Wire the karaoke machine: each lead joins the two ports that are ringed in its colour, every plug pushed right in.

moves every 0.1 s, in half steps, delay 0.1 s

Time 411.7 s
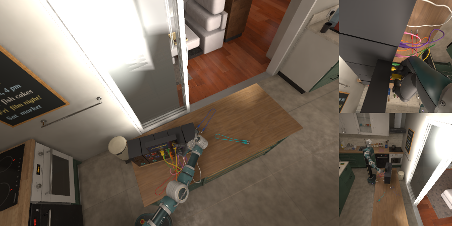C558 R469771346401501511498597476000t512536606i519556609m507545563r490544556l478542550e479741273

hold
R495496498t505514491i503485491
R496496496t501503499i501497499
Rt499499500i500501500
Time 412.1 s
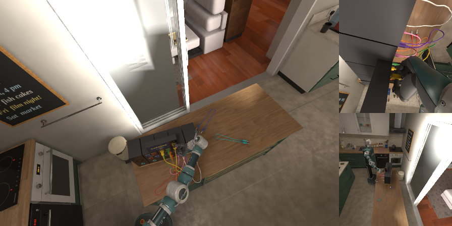C558 R469771346401501511498597476000t513536606i518556610m507545563r490544556l478542550e479741272

Rt500498500
R495496494t500498499i500501499
R496496491500500500500t500497499i500501499
R496498488503504501500t501493500i499508498m500499503r500498502l500498502
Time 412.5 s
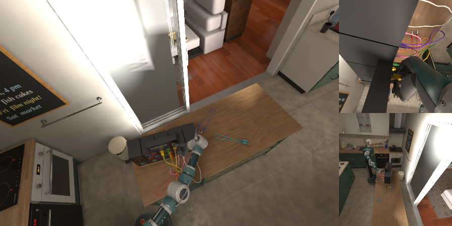C558 R469771346401501511498597476003t512534606i518559610m507545563r490544556l478542550e480742271

R497502481507510501500t503495501i499508498m500499506r500499503l500499503
R501504470510518502500t504498501i499505498m500500506r500498506l501498506
R503504465513522503500t504501501i500500499m500500506r500499504l501499503e544570418
R502502468514522502500i500498500m500500505r500497504l501498503
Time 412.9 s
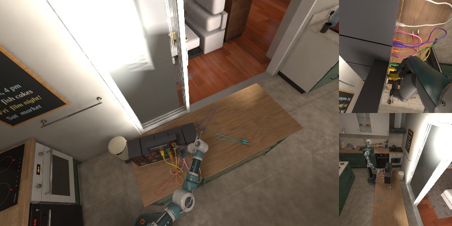C558 R470772343402499519496598481012t515529606i517566607m507544569r490542561l478540555e486751262

R499500480510514502500m500499504r500498503l501499503
Rr500499503
hold
R495500498500500500500r500501502l500500501
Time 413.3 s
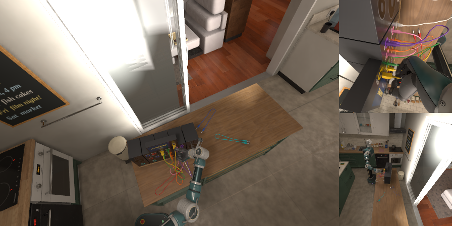C558 R471772340404497527493599487009t517530607i518565608m507543574r490540564l479539558e491758251

Rl500500501
hold
hold
hold
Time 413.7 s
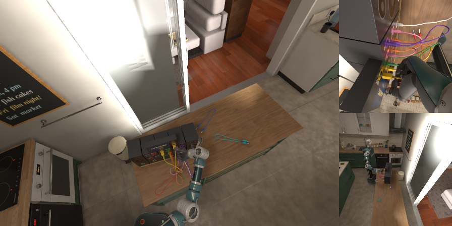C558 R470772340404497527493599487009t517530607i518565608m507543574r490540566l479539559e491759251

hold
R494498501t500502500i500498500
R493498504t501505500i501495500
hold
R496498500i500495500
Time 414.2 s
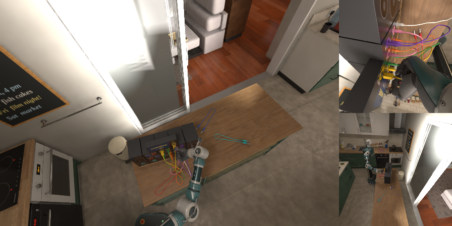C558 R470772341404497527493599487005t518533607i518561608m507543574r490540566l479539559e491759251

Ri500495500
Rt500496499i501495500
Ri501495500
Rt500497500i501495500
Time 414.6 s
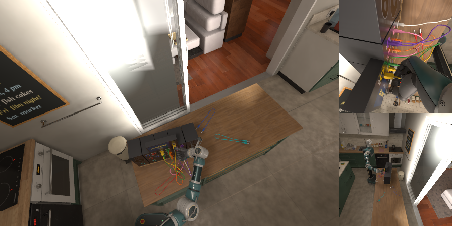C558 R470772341404497527493599487002t518532606i519556608m507543574r490540566l479539559e491758252

Ri500500499
Rt500503499i500498498r500500499
Rt500506498i500495497m500500497r500500497l500501498
Rt500507497i501494497l501500497
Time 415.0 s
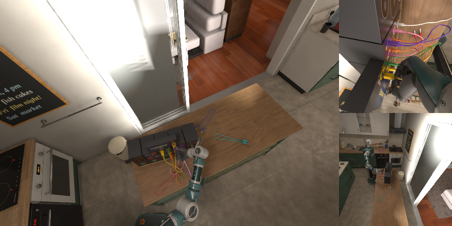C558 R470772341404497527493599487001t518532606i519554607m507543574r490540565l479539559e491758252

Rt500505498i501495498m500500497r500500497l501501497
R498498496t500503499i501496499m500500497r500500497l501501498
R499498498t500502499m500500497r500500497l500500498
R502496499t500503499m500500497l500500498
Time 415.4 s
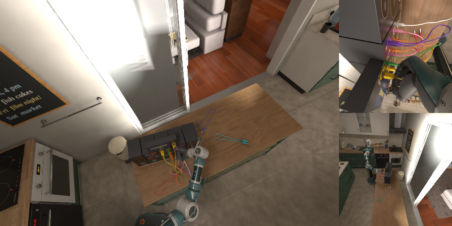C558 R470772341404497527493599487000t518534607i519553608m507543569r490540561l479540556e491758252

R501494502i500495498m500501498r500501498l500501498
R501494502t500504498m500501498
Rt500505497i501494497m500501498r500501498l500501499
Rt500506497m500501498l500501498
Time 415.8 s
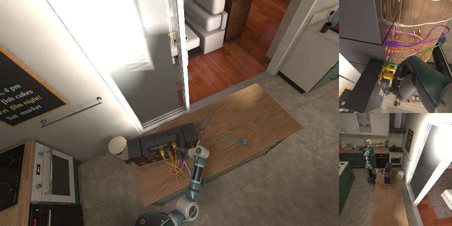C558 R471772341404497527493599487000t517534607i519553608m507544566r490541559l479541553e491758252

Ri502493496m500501498r500501498
Rt501507496i502492496m500500498
Rr499501498l500500499
R495494507m500500499
R494494510i499494497
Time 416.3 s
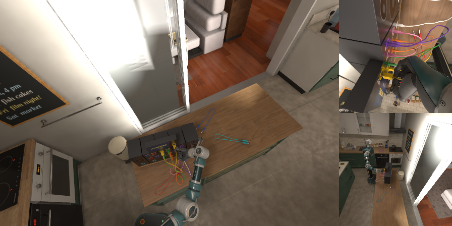C558 R471772341404497528493599487000t518535606i522551607m507545563r490542557l478542551e491758252

R492492511
R493492513r500501500
R491494513
R491494513
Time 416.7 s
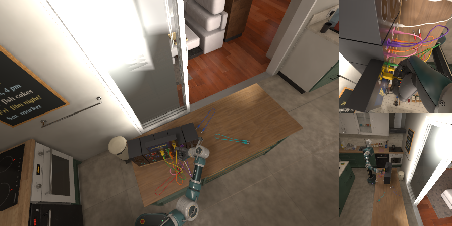C558 R471771341404497528493599487000t517535606i520551607m507545563r490542556l478542551e490757253

R491496513
hold
hold
hold
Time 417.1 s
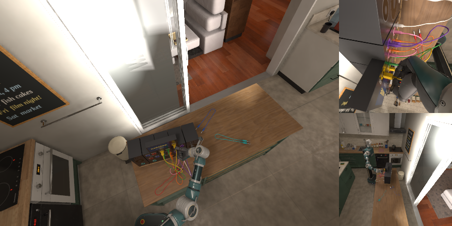C558 R471771342404497528493599487000t517535606i520551607m507545563r490543556l478542551e490757254

hold
hold
R494496505
R495498503t500502499i499499499m500499502r500499502l500499501
R494498501t500494500i498510501m500500506r501496504l500499503
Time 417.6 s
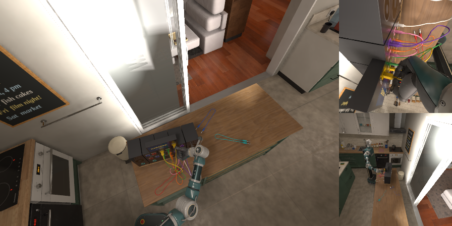C558 R471771342404497528493599487000t517535606i520551607m507545563r490543556l478542551e490757254

R496496500t500489501i498518501m499499510r500498508l501497506
R500496500t500489502i497519501r500499507l501498507
R508496494t500492501i498511500m500499505
R522498482t500497500m500500502r500500502
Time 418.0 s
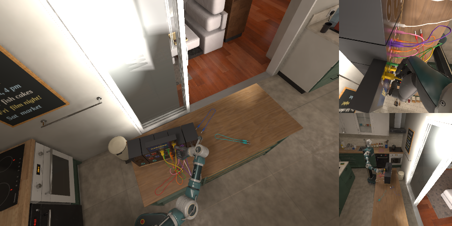C558 R471771343404497528493599487014t517526607i518567608m506544572r490540564l479539557e490757254

R537498470r500500501
R546500459i500499500
R546502450
R537502454
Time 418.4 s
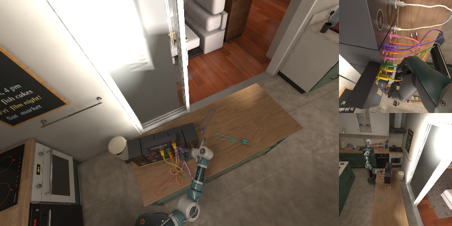C558 R478771338404497527493599487019t517523607i517571607m506544574r490540566l479539559e493756251

R524500468
R510500484
hold
hold
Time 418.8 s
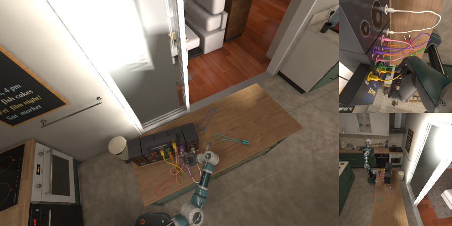C558 R484772332404497527493599487019t517523607i517570607m506544574r490540566l479539559e496755246

hold
hold
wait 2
R497498495
hold
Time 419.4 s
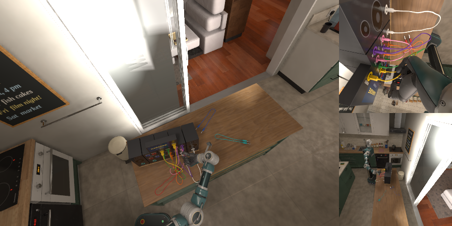C558 R484772332404497527493599487019t517523607i517570607m506544574r490540566l479539559e496755246

hold
R496498496
hold
B500499500
B499496501
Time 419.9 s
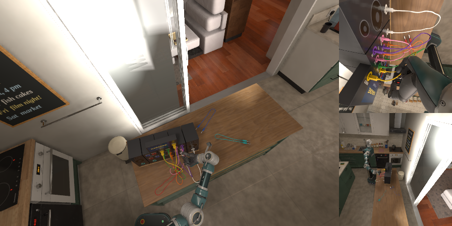C558 R484772331404497527493599487019t517523607i517570607m506544574r490540566l479539559e496755245

B497492503
B495487505
B494483507
B493479509
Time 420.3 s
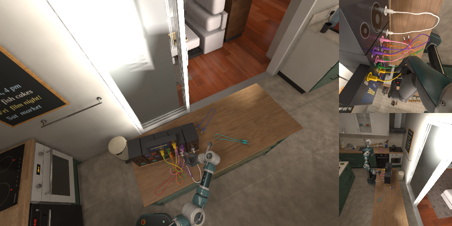C558 R486772331404497526494599487019t517523607i517570607m506544574r490540566l479539559e499755245

B492475510
B491471511
B489467512
B488464514
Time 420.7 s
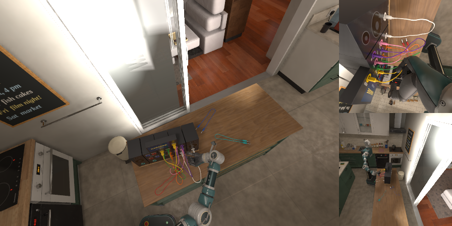C558 R493772331403497524494599487019t517523607i517570607m506544574r490540566l479539559e507755245

B487461516
B487459517
B486457517
B485454518
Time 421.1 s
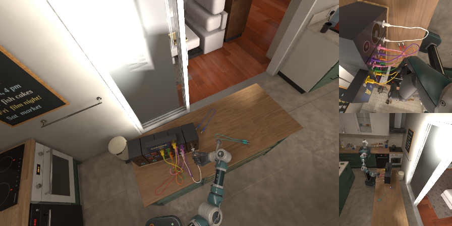C558 R503772331402497519494599487019t517523607i517570607m506544574r490540566l479539559e520755246

B484452519
B484451520
B484450520
B484450520
